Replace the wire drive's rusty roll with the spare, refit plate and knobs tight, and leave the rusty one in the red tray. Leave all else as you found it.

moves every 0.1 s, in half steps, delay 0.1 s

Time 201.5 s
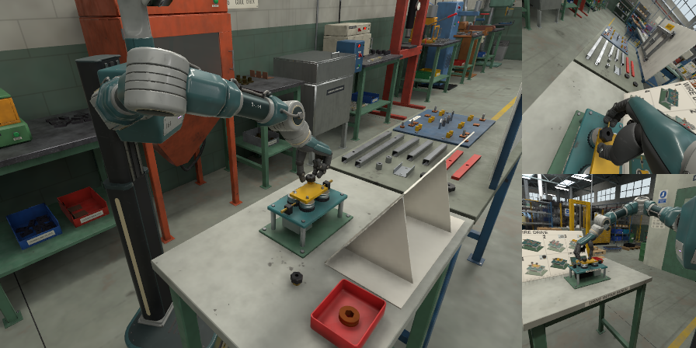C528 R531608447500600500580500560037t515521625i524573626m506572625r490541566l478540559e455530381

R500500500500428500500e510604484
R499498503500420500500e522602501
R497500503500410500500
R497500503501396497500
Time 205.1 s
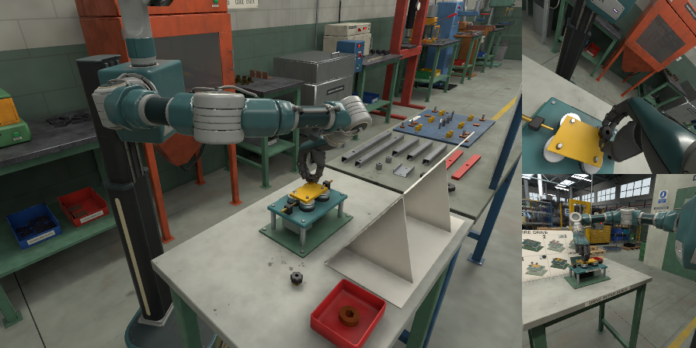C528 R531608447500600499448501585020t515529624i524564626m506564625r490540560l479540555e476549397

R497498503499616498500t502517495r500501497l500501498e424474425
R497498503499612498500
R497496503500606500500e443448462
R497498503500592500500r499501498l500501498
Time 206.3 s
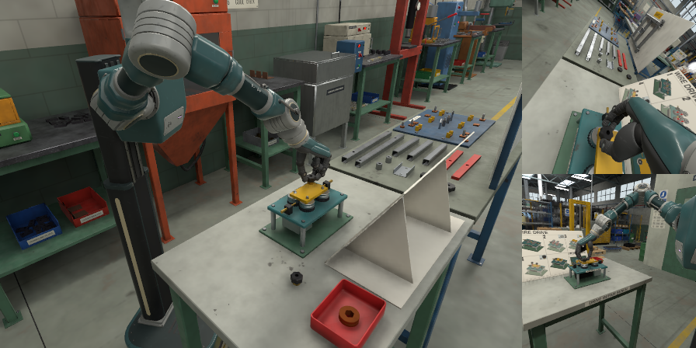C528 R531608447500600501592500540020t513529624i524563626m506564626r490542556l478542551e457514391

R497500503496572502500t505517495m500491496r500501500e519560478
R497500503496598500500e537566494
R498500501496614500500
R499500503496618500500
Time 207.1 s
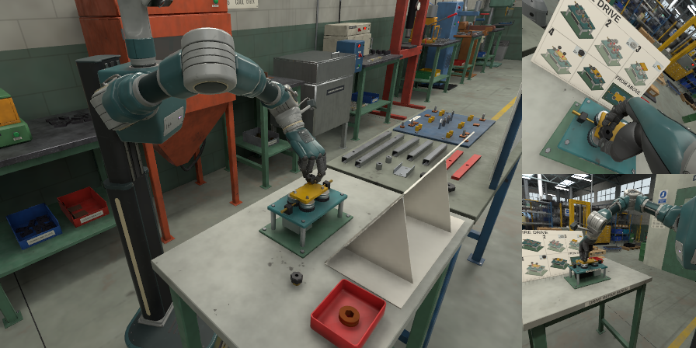C528 R531608447501600501556500417020t516529624i524564626m506564625r490543556l478542551e473525402

R498498501496620502500e547530569
R498500501498618501500e536528560
R498498501498618501500
R497500503499614503500e524530544
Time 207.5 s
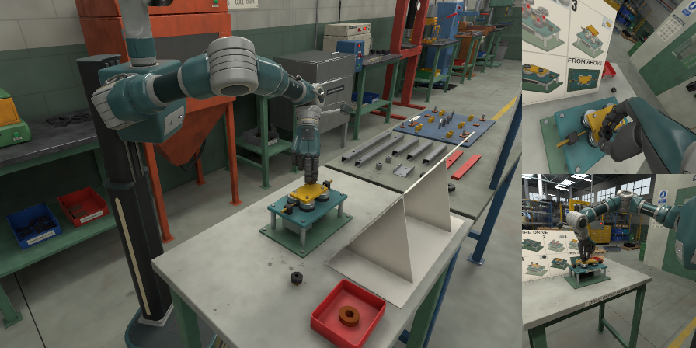C528 R531608447501600500475500403020t516529624i524563626m506563625r490543556l478542551e482530416

R497500503499590503500e513482562
R496500502498562501500e504448577
R496498502497546499500e499446580
R498498501500540500500e499468566
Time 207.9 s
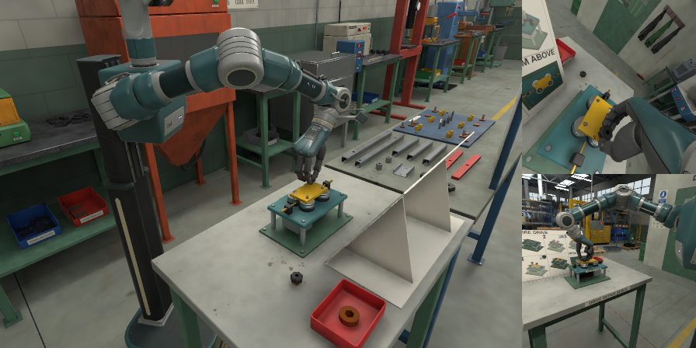C528 R531608447500600499426500433020t516528624i524563626m506563625r490543556l478542551e485527428

R500498500503524501500t500518495m499493497
hold
R498498501500502500500
hold
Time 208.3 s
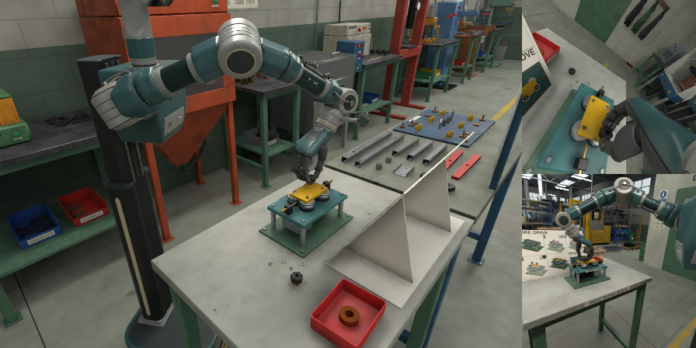C528 R531608447500600500417500444020t515529624i524563626m505564625r490543556l478542551e485523436

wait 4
R496498502
hold
hold
R496498502500498500500t501509498i499495499m500496499
R495498502t500501500i500499500m500499500
R495498502500494500500t500499500i500501500m500501500
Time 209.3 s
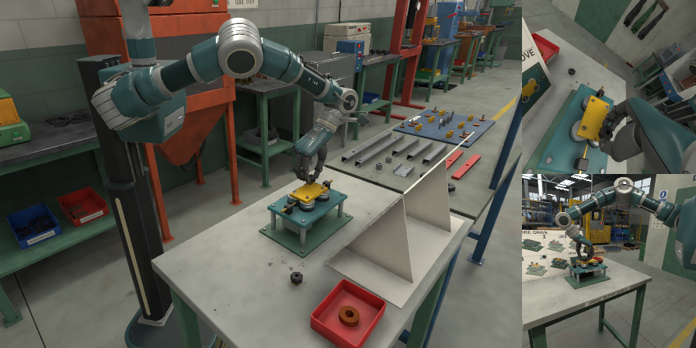C528 R531608447500600500417500444020t515528624i524563626m505563625r490543556l478542551e485523436

R496500502500484500500t500499500i500502500m500502500
R496500502500448500500t500499500i500503500m500503500e498502477
R495500502500410500500t500498500i500503500m500504500e494508443
R496500502502386499500t499494499i500507500m500507500r500500503l500499503e490518419
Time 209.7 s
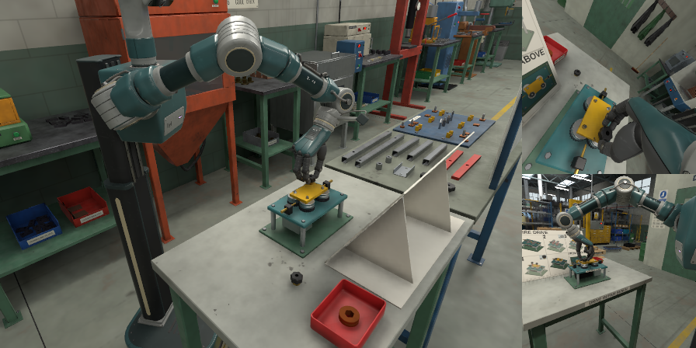C528 R531608447500600500427500432025t515525625i524565626m505565625r490543556l478542551e484522434

R499500503502382499500t499494499r500499504e487530409
R501498502501382497500t500497499m501504500r500498507l501498506e479520415
R501498502501384497500l500499503
R500498504501382497500t500501500r500500503l500500503
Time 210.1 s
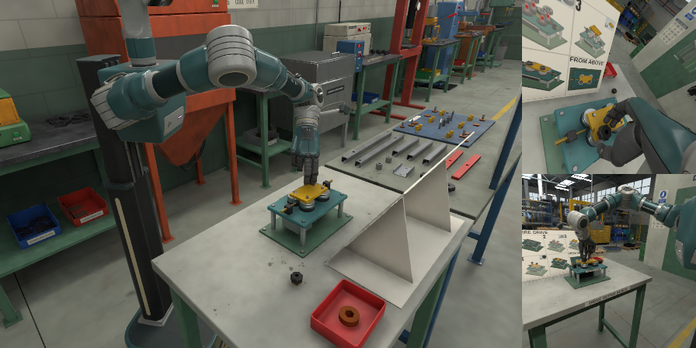C528 R530608447500600500499500400038t515520624i524572626m506572625r490541560l478540554e481525416

R498498505501382497500r500500502l500500502e452478429
R497498503501382497500r500500502
R496498502501384497500e438510407
R498500501502384499500r500500502l501500501e435534400
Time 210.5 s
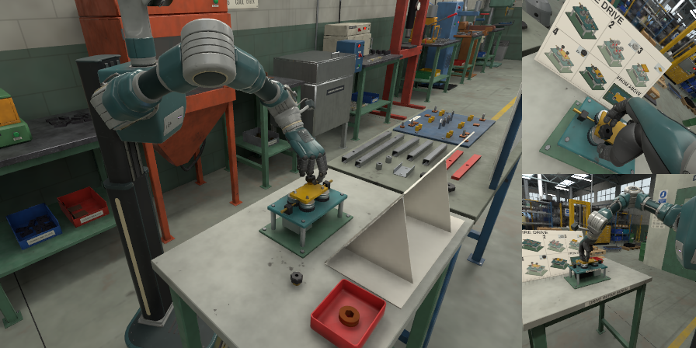C528 R531608447500600500574500433037t515520624i524572626m506572625r490541564l478540558e471522402

R500500500502386499500
R501498502501400497500
R499500503501414497500l500499501e459506464
R501500502502424499500
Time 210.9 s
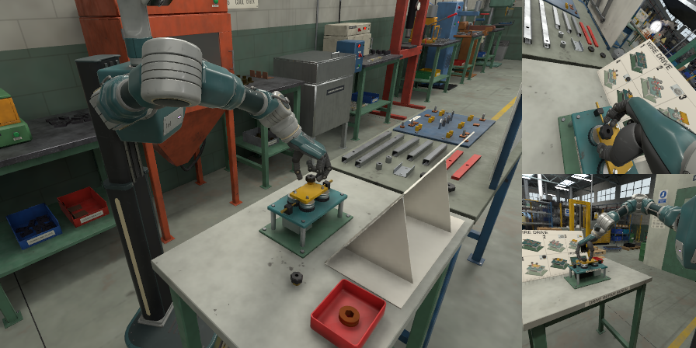C528 R530608447500600499600500505037t515521624i524572626m506572625r490541566l479540559e459527385

R502498499502430499500
R502498499502436499500e488528479
R500498500501440497500e491558471
R500500500499438498500e497588469
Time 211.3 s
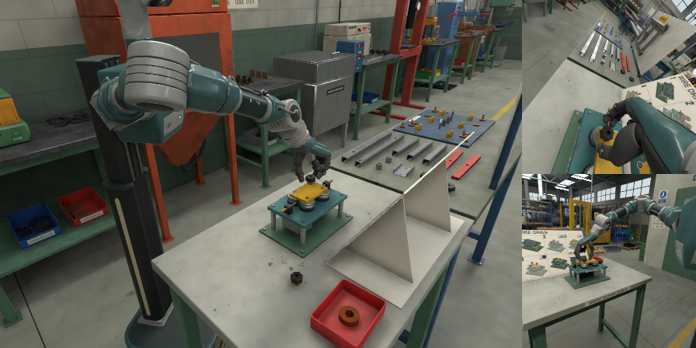C528 R530608447500600500585500553037t515521624i524572626m506572625r490541566l478539560e455529381

R498500501499432498500e505602478
R498500501500424500500e516606493
R499500503500414500500
R498500501499402498500
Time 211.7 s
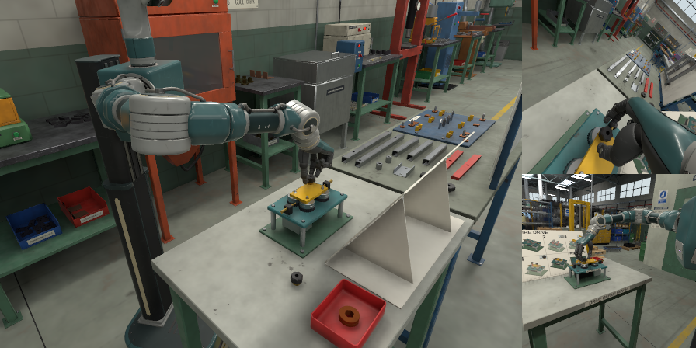C528 R531608447500600499552501586037t515521624i524572626m506572625r490541566l478539560e455547377

R500498504501390497500
R499498503502382499500
R500500504500380500500
R499500503499380498500e577500592
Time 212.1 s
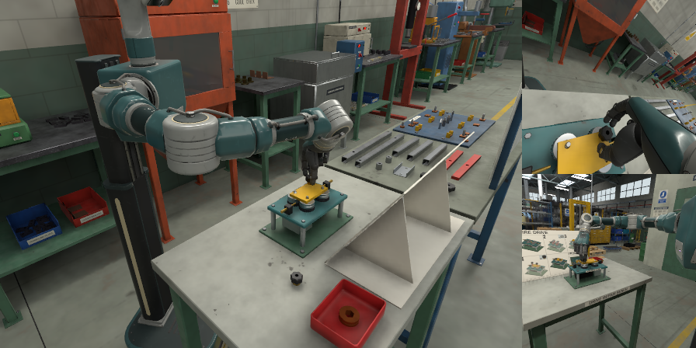C528 R531608447500600500480500598037t515521624i524572626m506572625r490541566l478539560e467557386

R497500503499382498500
R498498501497382499500e560482593
R497500503497380499500e549464594
R499498503497380497500e540446583
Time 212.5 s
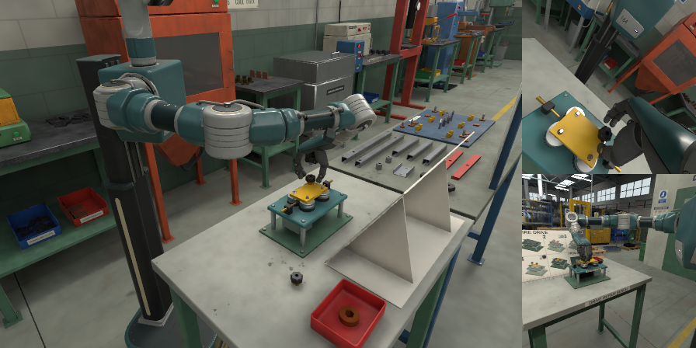C528 R530609447500600501414499551037t515521624i524572626m506572625r490541566l478539560e480557404

R500498500497384497500e525454564
R499498498497390499500e514462546
R497498499497406499500
R498498501497444499500
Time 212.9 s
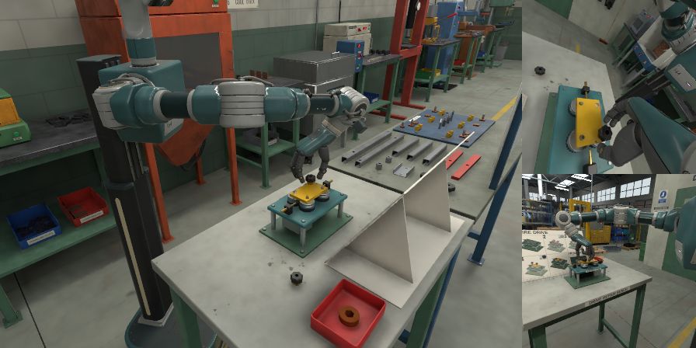C528 R531608447500600500404500472037t515521624i524572626m506572625r490541566l478539560e486547416

R498500501500478500500
hold
R499498503
Rt500503500i500495499m500497500
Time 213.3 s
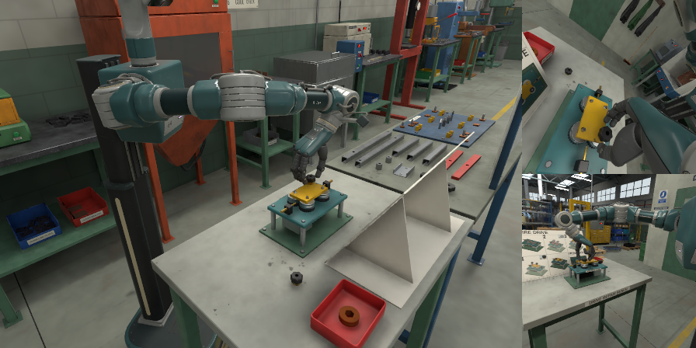C528 R531608447500600500414500449037t515521624i524572626m506572625r490541566l478539560e486545417

R498498505499502498500t500504500i500494499m500495500
R500500504499504498500t500504500i500494500
R499500503500504500500t500504500i500496500m500495500
R499500503500506500500t500503500i500496500m500495500
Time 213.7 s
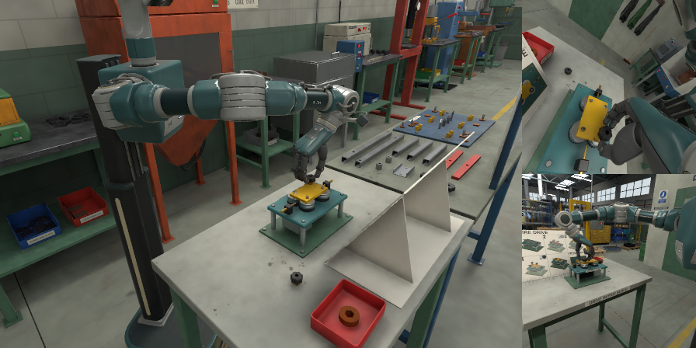C528 R531608447501600500414501450029t515524624i524567625m506568625r490541566l478539560e486545417

R499498503500512500500t500503500i500495500m500495500
R499498503500526500500t500504500i499500500m500495500
R499500503500562500500t501500500i500499500m500499500e500512496
R499500503498596501500t502511497i499494498m500494497r500500498l501500499
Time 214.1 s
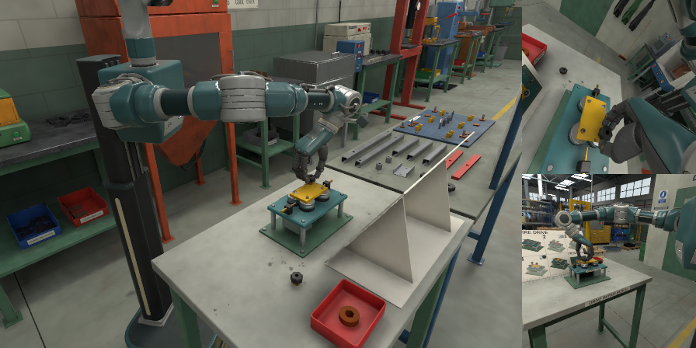C528 R531608447500600500409500458023t515526624i524565626m506565626r490541566l478539560e486546417

R498500501498614501500t503522493i498487496m499489495r500500497l501500497e484518461
R498500501500618500500t502524492i498487495m499487494
R496498502500618500500t502519494i498489497m499490496r500500497l501500497e464506426
R497496503500618500500t502521493i498488496m500489495r500500497l501501497
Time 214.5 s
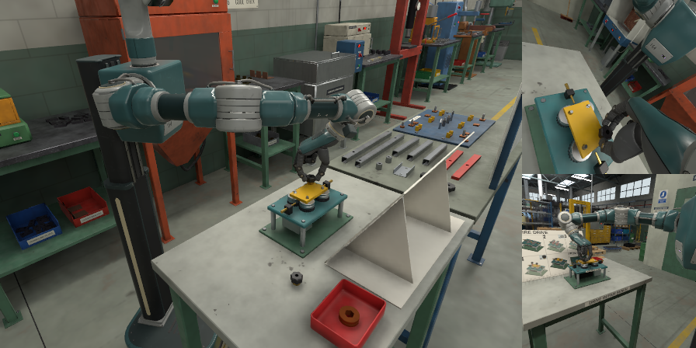C528 R531609447500600499405501530019t515529624i524564625m506563625r490541564l479539557e483550410

R497496503500618500500t503525491i498487496m500488495e442494410
R497496503500618500500t504526490i498486495m500487494r500500497l500500498
R497496503500618500500l500500498e427480417
R497496503499616498500r500501497l500500498
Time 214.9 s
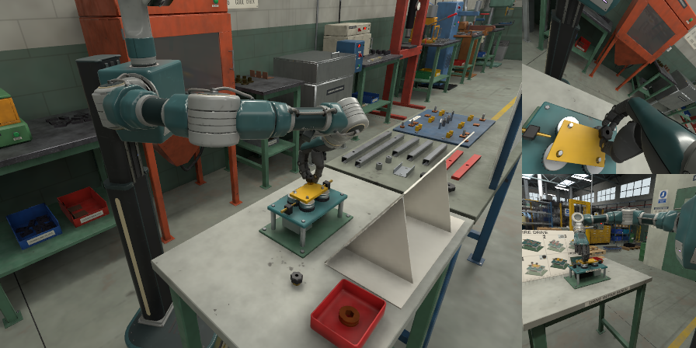C528 R531609447500600499458501591019t514529624i524563625m506563625r490540561l479540554e472549392

R497496503499612498500l500501498
R497496503500606500500e443450462
R498498505500592500500r500501498l500501499
R496498506499578498500e478424505
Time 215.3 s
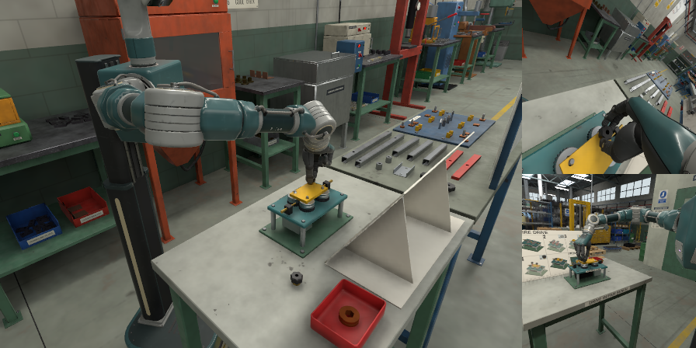C528 R531609447500600499536501593019t514529624i525563625m507563625r490541558l479540552e458541380

R497498508499570498500e491404528
R497498508500564500500r499501499l500501499e505382559
R496498506498554501500e512388576
R495498504498546501500e512418565
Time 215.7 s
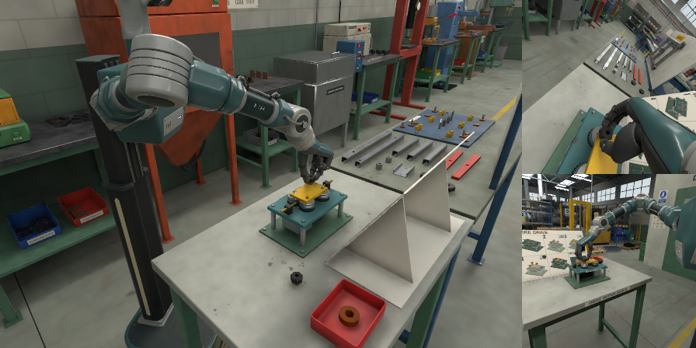C528 R531609447500600501578500563019t513529624i524562625m507563625r490542556l478541551e456522385

R495498504498542501500t507527490e506464532
R495498504498540501500e504504500
R495498504496542500500e504530480
R496500506496562500500e514556474
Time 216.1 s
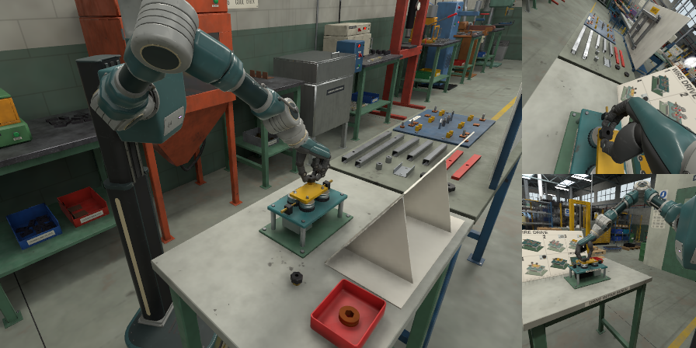C528 R531609447500600501593500536019t512529623i524562625m507564625r490543556l478542551e457513393

R495500504496586500500e528572480
R497498503498606501500t508526490e547558512
R497498503496614502500
R497498503496618502500
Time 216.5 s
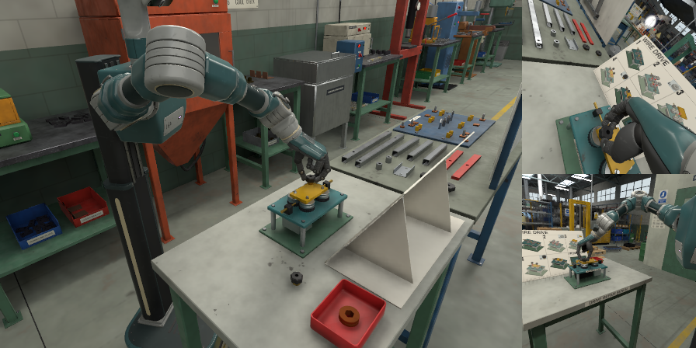C528 R531608447500600501598500481019t513530623i525563625m507564625r490543556l478542551e462524390

R497500503496618502500e568506586
R499500503496618502500
R499498503495618502500e555518583
R499498503495620502500
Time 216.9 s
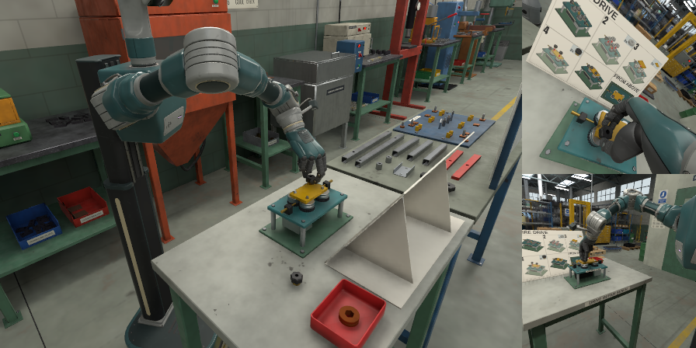C528 R531608447501600501552501415019t514530623i525563625m507564625r490543556l478542551e475525405

R496498502496620502500t509526490i496486495
R496498502499600503500e528526547
R495498502499568503500
R493498503498548501500t514526490m498484494
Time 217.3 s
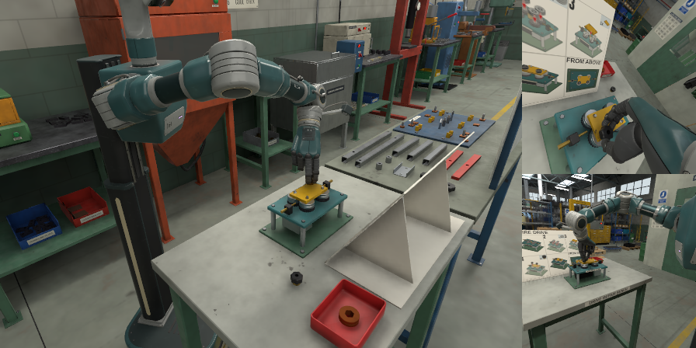C528 R531609447501600500476500403019t510530623i524562625m507565625r490543556l478542551e483531417

R495498502500488500500
Rt517526490
Ri497485495m500488495
hold
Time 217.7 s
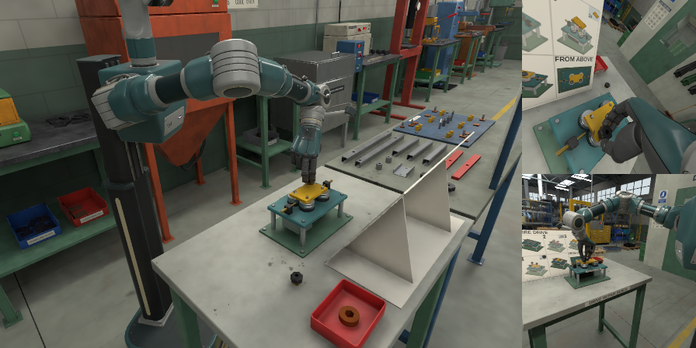C528 R530608447501600500472500404018t513529624i523564625m506561625r490543556l478542551e483531418

hold
R501500502500500500500
hold
hold
hold
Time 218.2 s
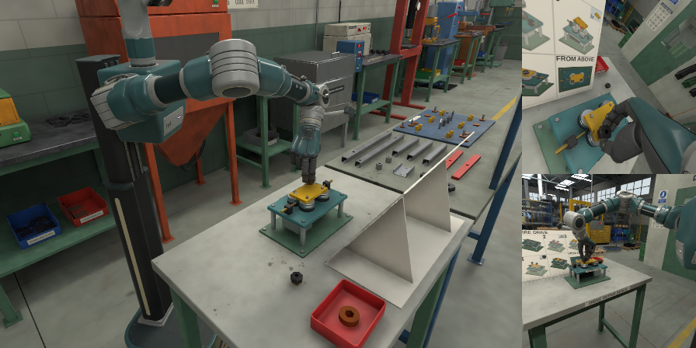C528 R530608447500600500473500404019t514529624i523564625m506561625r490543556l478542551e483531418

R503498501t509521493i498487496m499493497
R505498502t503507498i499496499m500497499
Rt500499500i500501500m500501500
R503498501499500498500i500501500
Rt502498500i500502500m500501500
R501496502499498498500t502498500i500502500m500502500
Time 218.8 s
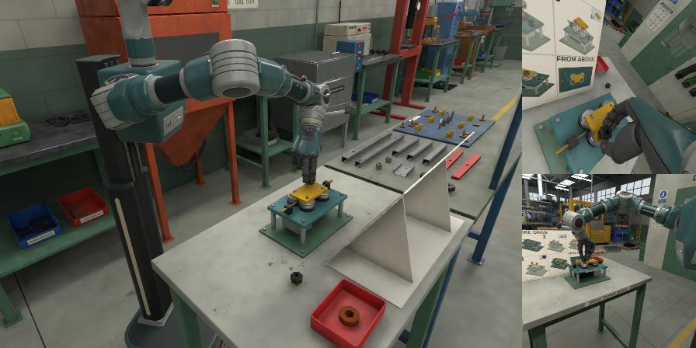C528 R531608447500600500472500404022t512527624i523566626m506564625r490543556l478542551e483531418

R501482502t502495500i500506500m501506500r500499501l500499501
R499468498500496500500t501490500i500510500m501513499r500497503
R494462481500482500500t501488501i500512500m501517499r500498506l501498505
R485468458500462500500m500511500r500499504l501499504
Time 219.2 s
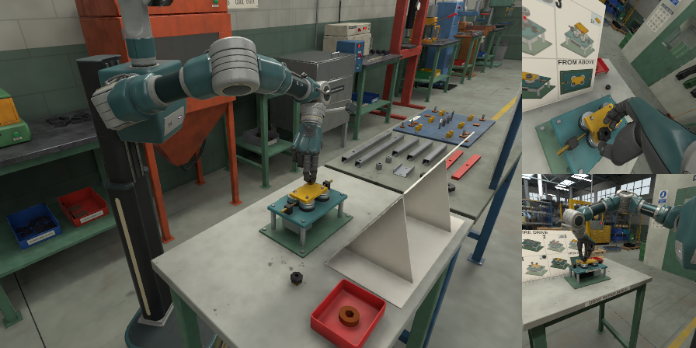C528 R531605447501600500474500404034t515522624i523572626m506570625r490541557l478541551e483530417

R478482429500432500500m500504500r500500503l501498504e443466414
R476492408502408499500r500500502l500499504e418470388
R472498401501396497500l500500504e395482370
R473500402501392497500r500500502e375502366
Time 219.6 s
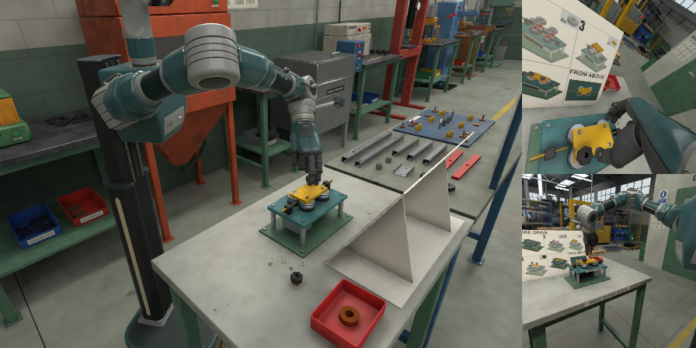C528 R528601433500600500517500401052t515513625i523580626m507581625r490540562l478539557e471523401

R472500405499390498500r500500502e357522370
R475500406499394498500r500500502l501500501e345542382
R477500416499404498500r500500502e355552408
R481500425499416498500e376552436
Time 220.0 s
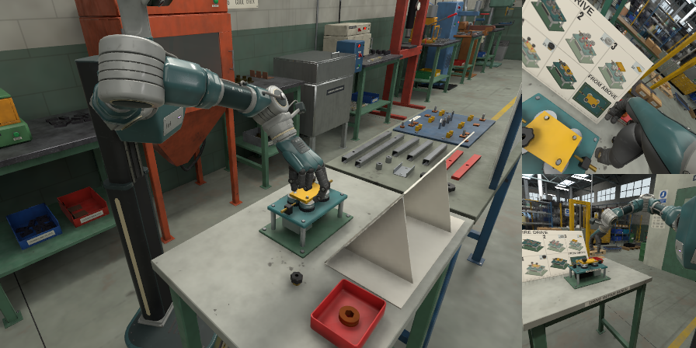C528 R523601413500600500580500440053t515513625i523580626m507581625r490540565l478539559e443526375

R483500433499424498500
R485502439499432498500
R487506442499436498500e436562474
R488510444499438498500e454564481
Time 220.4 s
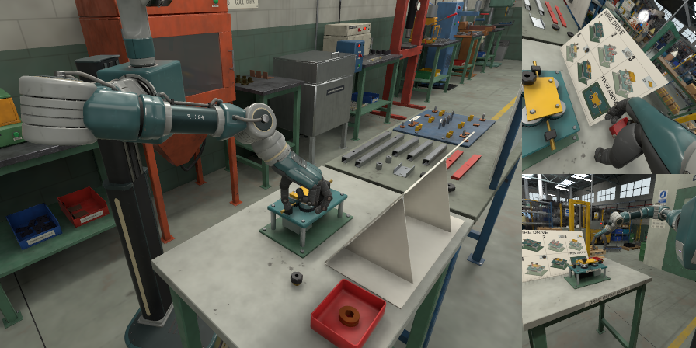C528 R519602398500600500600500492053t515513625i523580626m507581625r490540566l479539560e421536364

R485522448500436500500e470558487
R488534455499432498500e488550492
R489546461499430498500e505548496
R491558471499424498500
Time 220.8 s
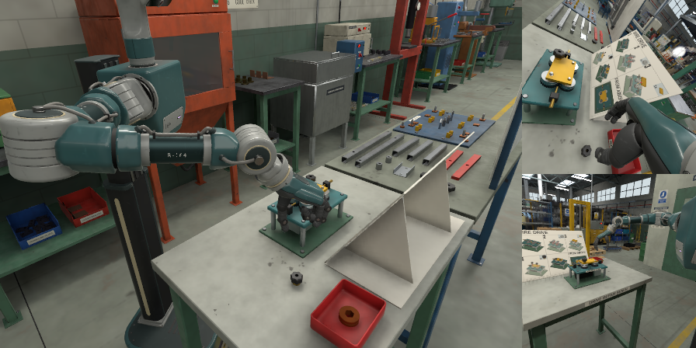C528 R517606387500600500593500536053t515513625i523580626m507581625r490540566l479539560e415548362

R493574485497412499500
R497580497499416498500
R499570503499440498500
R497550503499466498500e533540509
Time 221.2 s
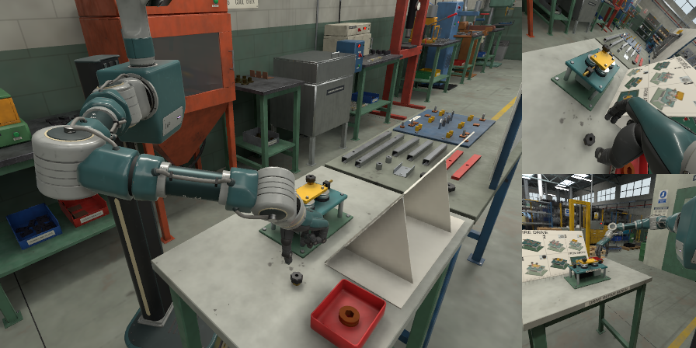C528 R516621382500600500559500580053t515513625i523580626m507581625r490540566l479539560e424555363

R497536503
R496528502500496500500
R499514503
hold
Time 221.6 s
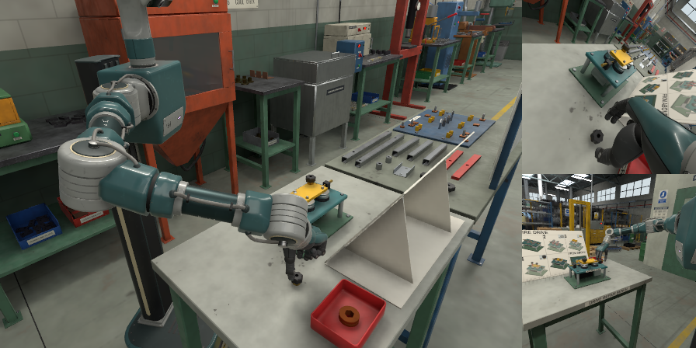C528 R516630382500600500546500589053t515513625i523580626m507581625r490540566l479539560e429561364

hold
hold
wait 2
R501498502
hold
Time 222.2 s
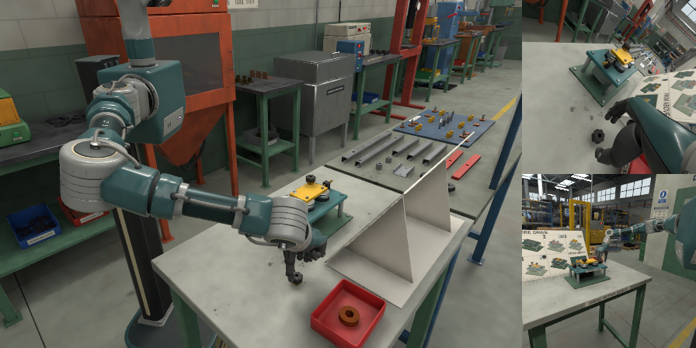C528 R516631383500600500546500589053t515513625i523580626m507581625r490540566l479539560e429561364

hold
hold
R496508502t500505500i500495500m500496501
R496518502
R497522503t500505500i500495500m500495501
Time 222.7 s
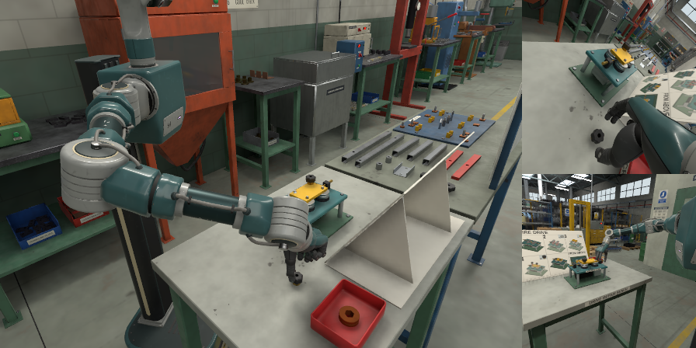C528 R516631383500600500546500589051t515514625i523579626m507580625r490540566l479539560e429561364

R497522503498498501500t500505500i500494500m500494500
R497520503t500504500i500494500m500494500
R499518503t500505500i500494500m500494500
R499512503t500505500i500494500m500494500
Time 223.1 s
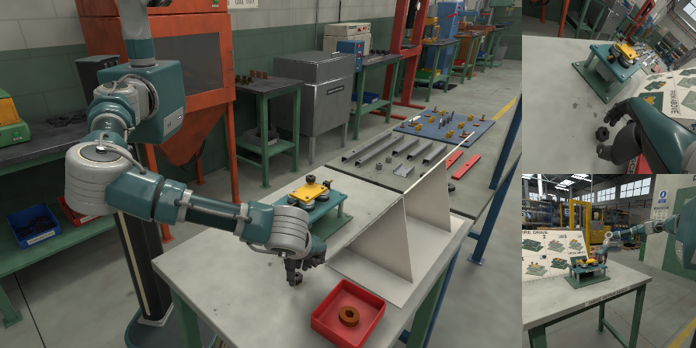C528 R516636383500600500546500589037t515520625i523571626m507573626r490540566l479539560e430563364

Rt500505500i500494500m500494500
Rt500505500i500494500m500494500
Rt500506500i500494500m500494500
Rt500501499i500498499m500494499
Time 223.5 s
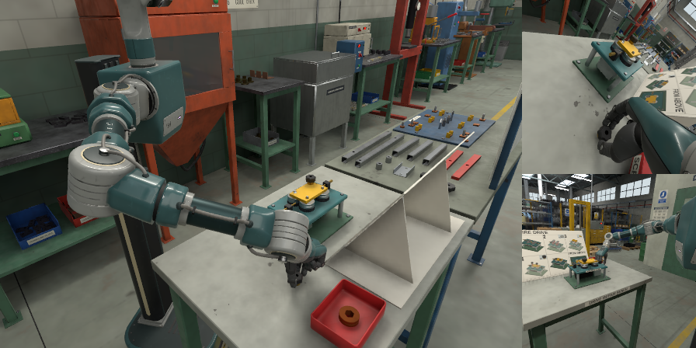C528 R516638383500600500546500589025t515525625i523565626m507565626r490540566l479539560e431564365

Rt500501499i500499499m500496499
Rt500510497i500495498l500500499
Rt501517496i499492498m499495498r500500497l500500497
Rl501500497
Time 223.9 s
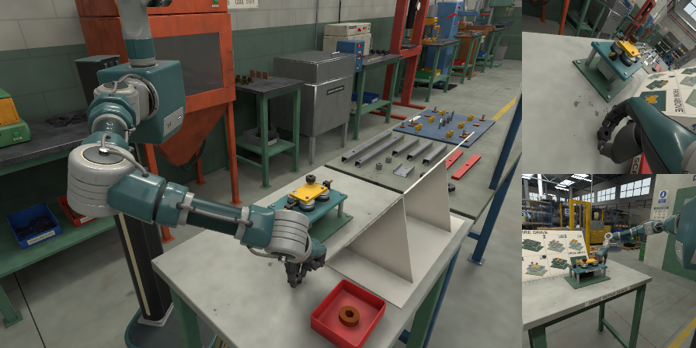C528 R516638383500600500546500589023t515525624i524563625m507562626r490540566l479539560e431564365

Rm499494497r500500497
R499496503i499491498r500500497l501501497
R499484503t502513497
R499468503500494500500r500500497
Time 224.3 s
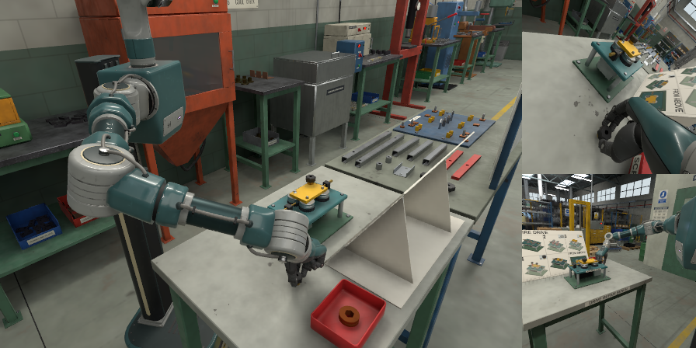C528 R516638383500600500546500589020t515527624i524563626m506562625r490540562l479539556e431564365

R499446503500472500500r500501497l500500498
R497426503500444500500e541480512
R500406504500416500500t502515496i498491497r500501497l500500498e570474523
R501392508500396500500t502517496i498490497l500501498e591470536
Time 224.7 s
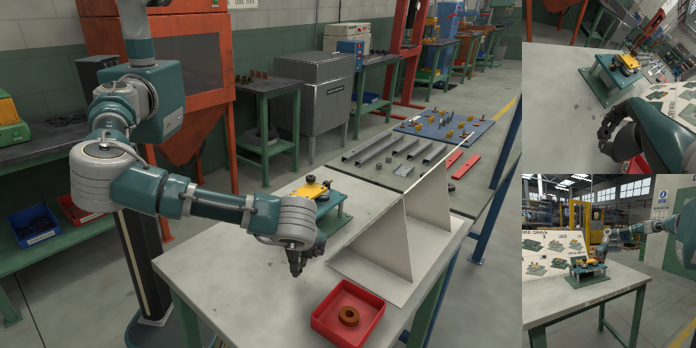C528 R516628382500600499528501596020t515527624i525563626m506561625r490541559l479540553e433561365

R501388522500386500500t502518495i497489496m500494497r500501498e595466545
R501394541501384502500t502519494e594458552
R501418570501386502500r500501499l500501499e581462553
R502444596501386502500t503519495m500494498r500502499e577454557
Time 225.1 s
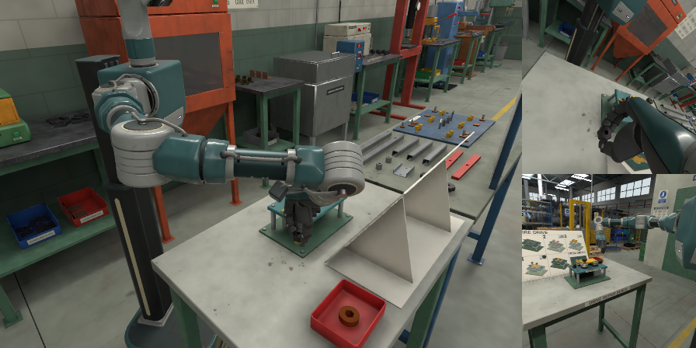C528 R516607386501600500454501589020t515527624i524563626m506561625r490542556l478541552e450554373

R502472611501386502500e573444564
R502488616500386500500e568440568
R500498616500386500500e564448572
R500500616500388500500e558456575
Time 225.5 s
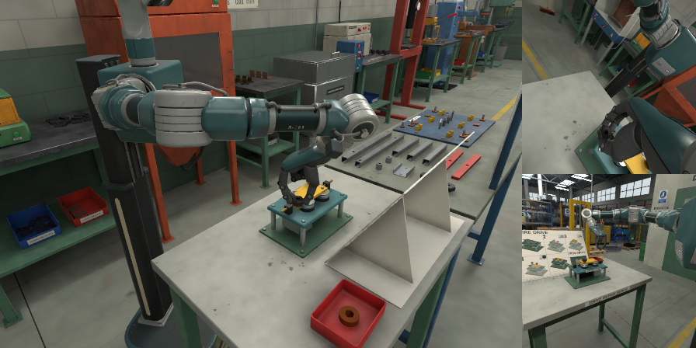C528 R517599407501600500404501529020t515528624i524563626m506561625r490543556l478542551e464543385

R502500611500390500500e553470573
R503504602500398500500e542482562
R499514575501426502500e531504543
R498522545501458502500e519530518
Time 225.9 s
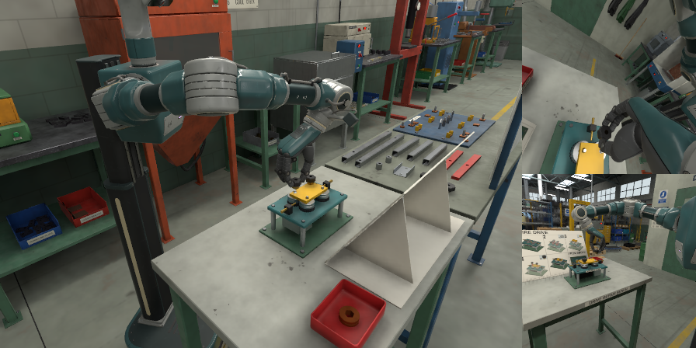C528 R518600429500600499412500453020t515528624i524563626m506561625r490543556l478542551e475535399

R498526519502482499500e511542499
R500524504e504534494
R499516503e504520498
hold
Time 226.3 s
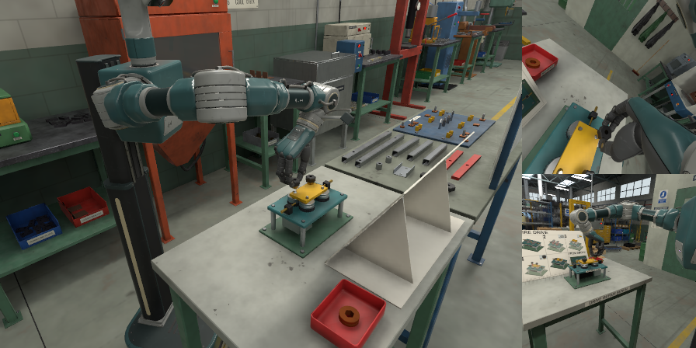C528 R518605435500600500423500436020t515528624i524563626m506561625r490543556l478542551e477541400

R498500505
hold
hold
hold
R499500503t501518495i498487496
